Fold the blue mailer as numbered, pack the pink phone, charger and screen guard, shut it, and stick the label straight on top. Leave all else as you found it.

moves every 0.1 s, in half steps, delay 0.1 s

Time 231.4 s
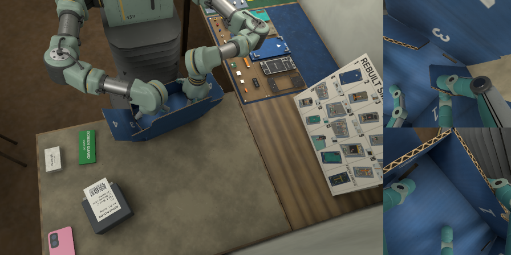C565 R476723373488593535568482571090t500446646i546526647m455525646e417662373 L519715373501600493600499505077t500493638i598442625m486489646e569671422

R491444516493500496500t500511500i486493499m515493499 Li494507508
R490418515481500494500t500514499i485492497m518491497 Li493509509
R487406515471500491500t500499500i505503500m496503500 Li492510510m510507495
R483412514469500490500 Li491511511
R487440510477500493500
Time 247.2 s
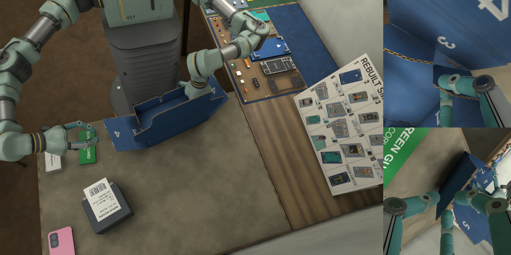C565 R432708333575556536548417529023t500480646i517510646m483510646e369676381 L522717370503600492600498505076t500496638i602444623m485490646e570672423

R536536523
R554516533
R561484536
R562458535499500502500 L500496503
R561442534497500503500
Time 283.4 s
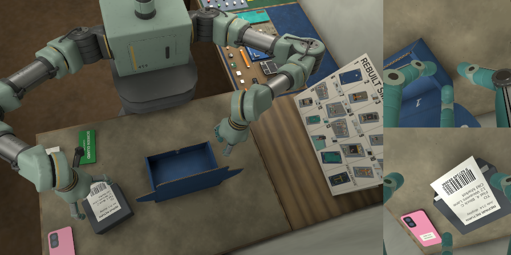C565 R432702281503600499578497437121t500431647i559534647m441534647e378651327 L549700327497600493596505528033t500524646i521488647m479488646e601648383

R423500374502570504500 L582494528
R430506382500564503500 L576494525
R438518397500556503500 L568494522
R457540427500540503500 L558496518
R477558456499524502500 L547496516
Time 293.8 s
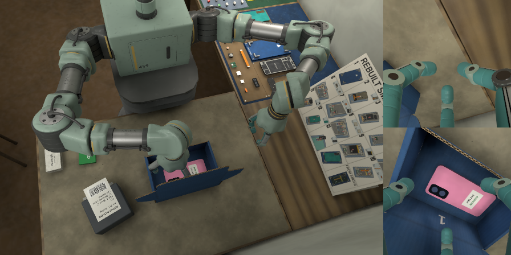C565 R499704308500600500596500528096t500444646i549528646m451528646e430647315 L574699335497600493596505528033t500524646i521488647m479488646e610650399

R364482508500470500500
R355490510502454501500
R353496512502440501500
R353498512502432501500
R353498512500430500500
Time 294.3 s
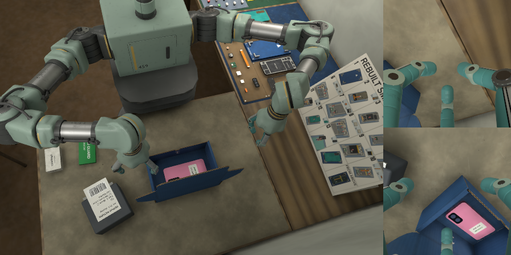C565 R469701310500600500583500555096t500444646i549528646m451528646e402644319 L574699335497600493596505528033t500524646i521488647m479488646e610650399

R353498512499430502500
R353500512499430502500
R353500512500428503500
R353500512502428501500
R353498512502428501500
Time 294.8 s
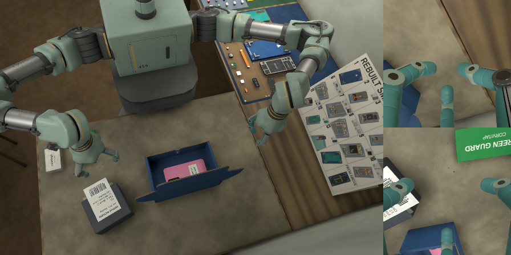C565 R436701312500600500543500590096t500444646i549528646m451528646e372646333 L574699335497600493596505528033t500524646i521488647m479488646e610650399

R353498512499428502500
R355500513499428502500
R363506512499432502500
R379516510502440501500
R413532507500456503500
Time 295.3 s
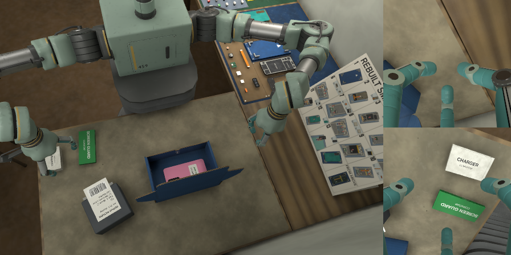C565 R404702315501600500491500600096t500444646i549528646m451528646e349655354 L574699335497600493596505528033t500524646i521488647m479488646e610650399

R444548504500472503500
R475556502
R490556502
R500538503
hold
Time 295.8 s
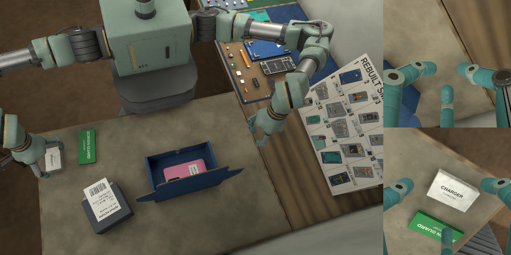C565 R394713315500600500475500597096t500444646i549528646m451528646e343664362 L574699335497600493596505528033t500524646i521488647m479488646e610650399

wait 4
R502496501
hold
R502496501
hold
hold
R500514503500498500500t500509500i492496500m508496500
R500532503500496500500t500512500i489494500m511494500
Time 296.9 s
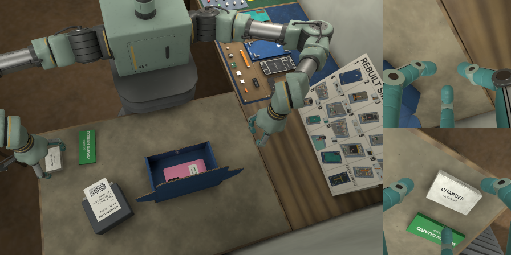C565 R395715315500600500475500597096t500444646i549528646m451528646e343664362 L574699335497600493596505528033t500524646i521488647m479488646e610650399

R500546503t500512500i489494500m511494500
R499546502t500511500i490494500m511494500
R499538502t500511500i490494500m510494500
R500528503t500512500i490494500m510494500
R500516503t500501500i499499500m501500500
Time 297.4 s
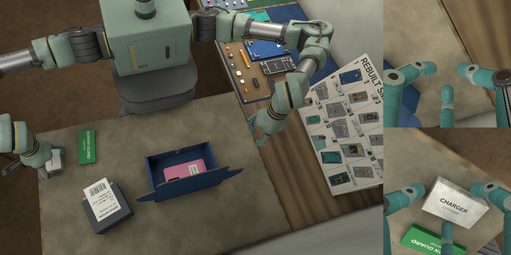C565 R395723315500600500473500596064t500461647i535520647m465520647e343667362 L574699335497600493596505528033t500524646i521488647m479488646e610650399

Rt500502499i496498499m505498499
Rt500505498i491496497m509495497
Rt500510497i486493496m514492496
Rm513493496
hold
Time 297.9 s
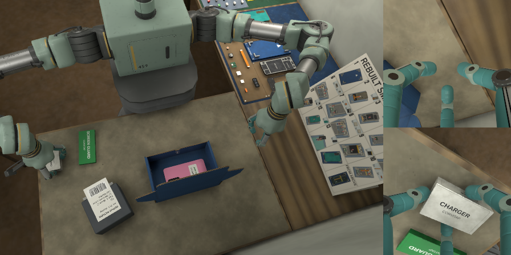C565 R395726315500600500473500596052t500467646i530517646m469517646e342667362 L574699335497600493596505528033t500524646i521488647m479488646e610650399

hold
Rm513495496
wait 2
R500464503
R500430503500504500500e504478495
R502400501498516499500e508464494
R507390501500530500500
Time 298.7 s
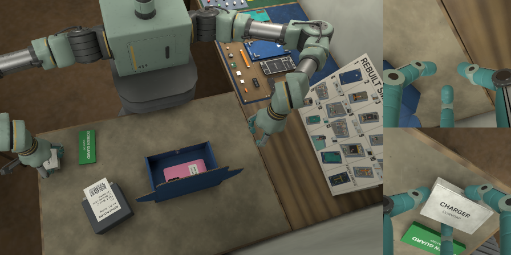C565 R395719315500600500474500597052t500467646i531517646m470517646e342666362 L574699335497600493596505528033t500524646i521488647m479488646e610650399

R526404501500540500500
R551426499500548500500
R588456496500554500500
R616476494500558500500
R636488492500560500500
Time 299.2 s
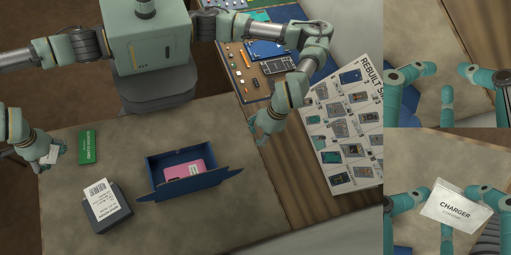C565 R405702314500600499508501600052t500467646i531517646m470517646e347656357 L574699335497600493596504528033t500524646i521488647m479488646e610650399

R641494492500562500500
R643496493501564498500
R643496493501564498500e611470410
R643496493500562497500e618474417
R643496493498562499500
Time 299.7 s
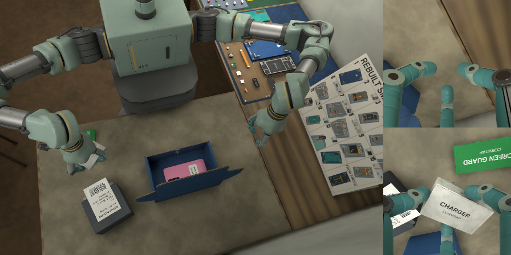C565 R436701312499600500553500585052t500467646i531517646m470517646e367647336 L574699335497600493596504528033t500524646i521488647m479488646e610650399

R643496493498562499500
R641496492498562499500
R641496492500562497500
R641496492500560497500
R641496495500554497500
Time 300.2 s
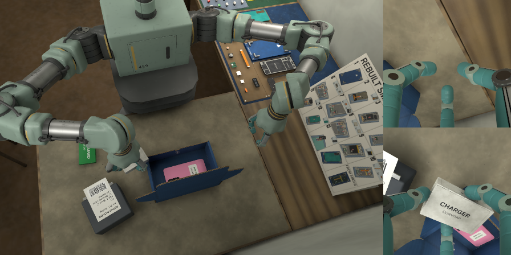C565 R468701309499600500586501552052t500467646i531517646m470517646e396643321 L574699335497600493596505528033t500524646i521488647m479488646e610650399

R639498498500544500500
R635502502500528500500
R627504506498516499500
R607504507
R583502508
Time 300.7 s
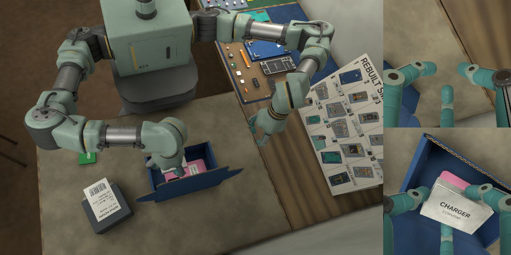C565 R499702309499600500596501528052t500467646i531517646m470517646e427644316 L574699335497600493596505528033t500524646i521488647m479488646e610650399

R549500505
hold
hold
Rt500507498i487495496m513495496
hold
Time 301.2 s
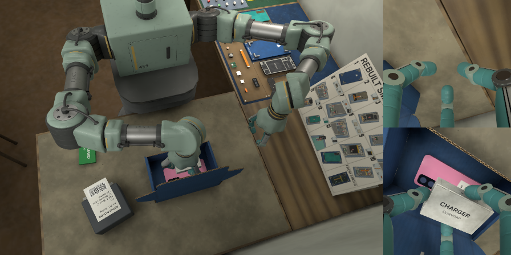C565 R508702309500600500596500527052t500467646i531517646m470517646e438645317 L574699335497600493596505528033t500524646i521488647m479488646e610650399

hold
hold
R496498502
R493498502
hold
hold
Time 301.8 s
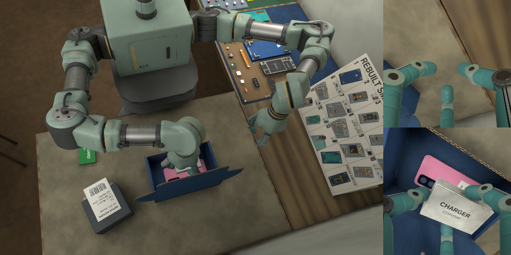C565 R508702309500600500596500527052t500467645i530517646m470517646e437645317 L574699335497600493596505528033t500524646i521488647m479488646e610650399

hold
hold
R501522493
R503548487
R502570486
R501576490
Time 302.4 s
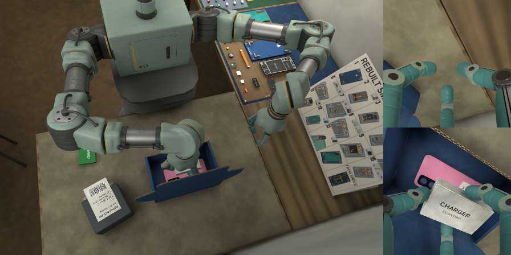C565 R508706308500600500596500527052t500467645i530517646m470517646e438647316 L574699335497600493596505528033t500524646i521488647m479488646e610650399

R498570496
R499558502
R497540503
R497526503
R497514503
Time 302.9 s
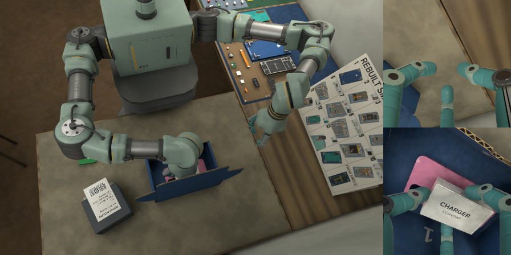C565 R508721307500600500596500527052t500467645i530517646m470517646e438657314 L574699335497600493596505528033t500524646i521488647m479488646e610650399

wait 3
Rt500503499i493498498m507498498
Rt500499500i499500500m501500500
Rt500498500i501501500m499501500
Rt500497500i502501500m498501500
Rt500496500i503502500m497502500
Rt500494500i505503500m495503500
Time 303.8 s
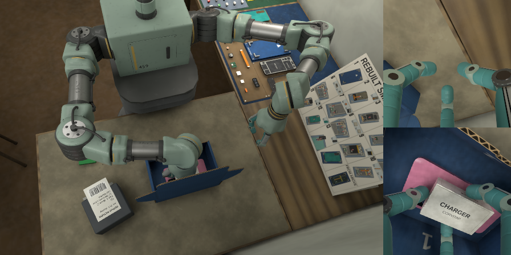C565 R508723307500600500596500527057t500464646i532518646m467518646e438658313 L574699335497600493596505528033t500524646i521488647m479488646e610650399

hold
Rt500496501
hold
Rt500498501
Ri500501501
Rm500501501
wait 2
R496468502t500492500i507504500m493504500
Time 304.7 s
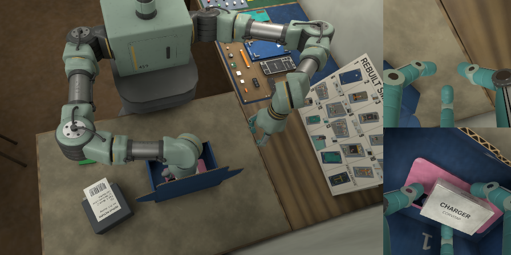C565 R508723307500600500596500527069t500457647i537521647m463521647e438658313 L574699335497600493596505528033t500524646i521488647m479488646e610650399

R496436502t500483500i515508500m486508500
R494410508t500483500i515509500m485508500
R489408517
R467420517
R439438513
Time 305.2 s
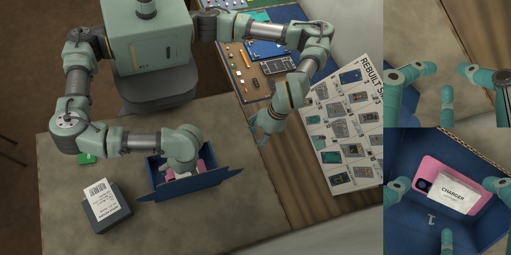C565 R507709309500600500596500527103t500440647i552530647m448529647e437650315 L574699335497600493596505528033t500524646i521488647m479488646e610650399

R403460506500494500500
R374474506500484500500
R360484510502466501500
R358490518502448501500
R366496525502432501500
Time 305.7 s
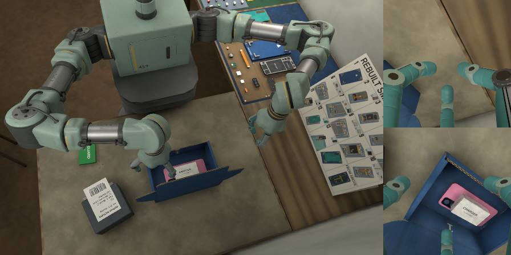C565 R484701310500600500592500540105t500439647i552530647m448530647e416644316 L574699335497600493596505528033t500524646i521488647m479488646e610650399

R370498529500426500500
R376500528502422501500
R377498529500422500500
R379500528502422501500
R377500529500422500500
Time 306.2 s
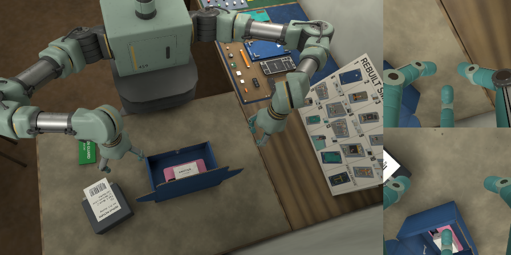C565 R455701316500600500555500583105t500439647i552531647m448530647e388644324 L574699335497600493596505528033t500524646i521488647m479488646e610650399

R377500529500422503500
R380502529499422502500
R387510527500426503500
R401522523500434500500
R429540518502452501500
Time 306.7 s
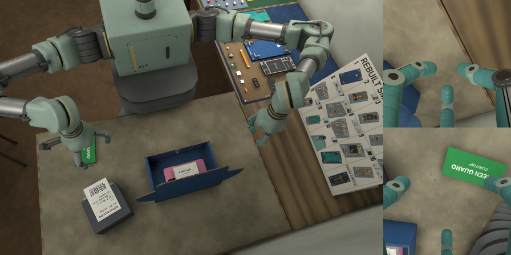C565 R429703322500600500500500600105t500439647i552531647m448530647e363647340 L574699335497600493596505528033t500524646i521488647m479488646e610650399

R457556510500472500500
R481564507500486503500e486524507
R493560502
R500538503
R500516503
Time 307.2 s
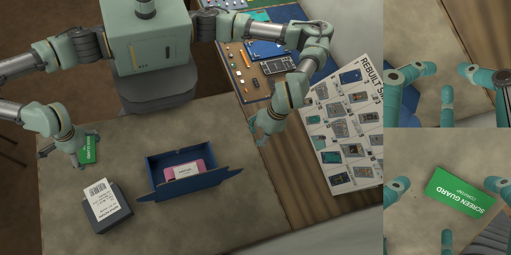C565 R421715324500600500482500598105t500439647i552531647m448530647e355655346 L574699335497600493596505528033t500524646i521488647m479488646e610650399

hold
hold
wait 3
R502498501
R503498500
hold
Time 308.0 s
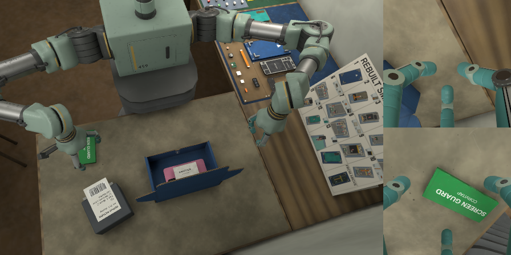C565 R422716324499600500482500598105t500439647i552531647m448530647e355656346 L574699335497600493596505528033t500524646i521488647m479488646e610650399

hold
hold
R500516503t500508500i497498500m503499500
R499532502t500515500i491494500m510495500
R499546502i490494500
R499546502t500507500i490494500m510495500
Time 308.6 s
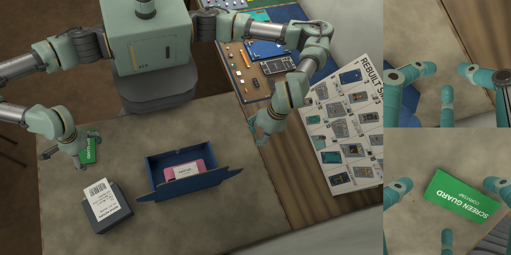C565 R422719324499600500482500598097t500446647i550529647m450529647e355657345 L574699335497600493596505528033t500524646i521488647m479488646e610650399

R499540502t500502500i490494500m510494500
R499528502t500501500i490494500m510494500
R499516502t500510500i489494500m510494500
Rt500512500i495497500m504497500
Ri495498500m505497500
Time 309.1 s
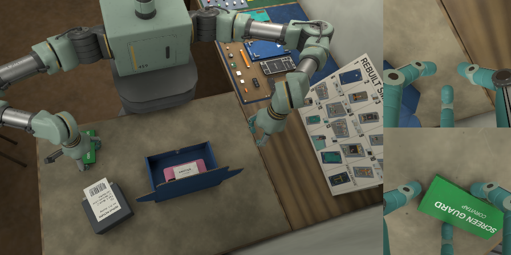C565 R422726324500600500482500598071t500455647i536520647m462522647e355660344 L574699335497600493596505528033t500524646i521488647m479488646e610650399

Rt500501500i498500500m501500500
Rt500502499i492496498m508496499
Rt500506498i486492497m513492497
Rt500510497i483490495m518490495
Ri485492496m516491496
hold
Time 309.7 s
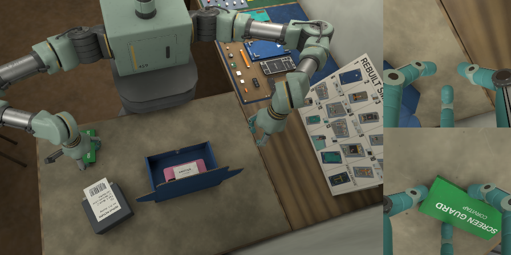C565 R422727324500600501482499598060t500464646i533519646m464520646e355660344 L574699335497600493596505528033t500524646i521488647m479488646e610650399

Rm515493497
R499504502498500499500
Ri485493496
hold
R499500502
R499474502500502500500
R499442502500506500500
R500406500498518499500i485494496m517493496
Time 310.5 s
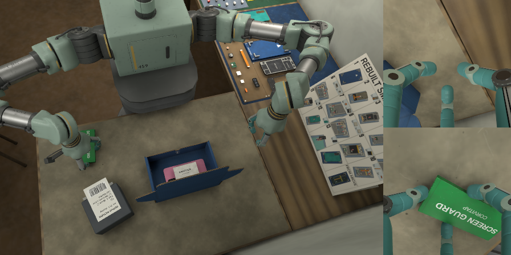C565 R422726324500600501483499598060t500464646i533519646m464520646e355660345 L574699335497600493596505528033t500524646i521488647m479488646e610650399

R504392501497534500500
R520402498500548500500
R542424494500556500500e544450470
R577452484500562500500
R605470476500568500500
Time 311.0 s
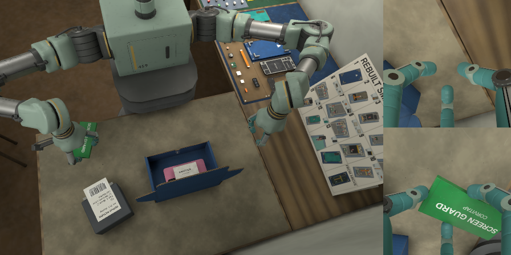C565 R426705323500600500514500599060t500464646i533519646m465520646e361649342 L574699335497600493596505528033t500524646i521488647m479488646e610650399

R624484472502572501500
R631490470500574500500
R634492470500574500500
R632492471498574499500
R632490471500574497500i484495496m517494496
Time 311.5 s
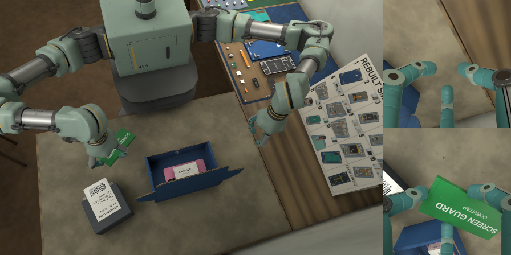C565 R451703316499600500559500581060t500464646i533519646m465520646e382645327 L574699335497600493596505528033t500524646i521488647m479488646e610650399

R632492471498574499500
R633494474498568499500
R633496477498560499500
R629498484500544497500
R621500490498528499500
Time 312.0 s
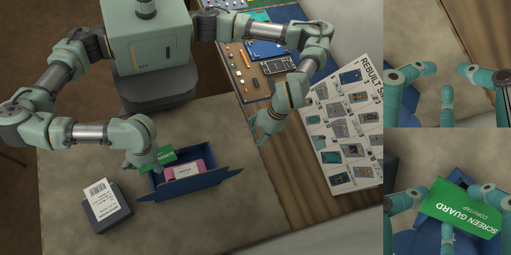C565 R481701310499600500592501539060t500465646i533519646m465520646e411644317 L574699335497600493596505528033t500524646i521488647m479488646e610650399

R603504496
R581504501498504499500
R546502502
R519498503
hold
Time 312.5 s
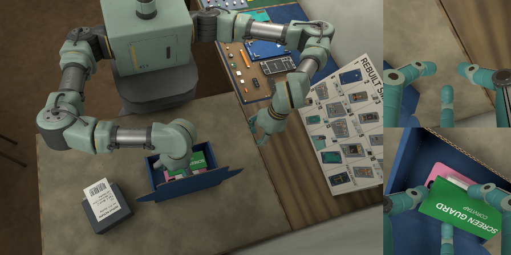C565 R503702308499600500596501527060t500465646i533519646m465520646e433645316 L574699335497600493596505528033t500524646i521488647m479488646e610650399

hold
hold
hold
hold
R496498502
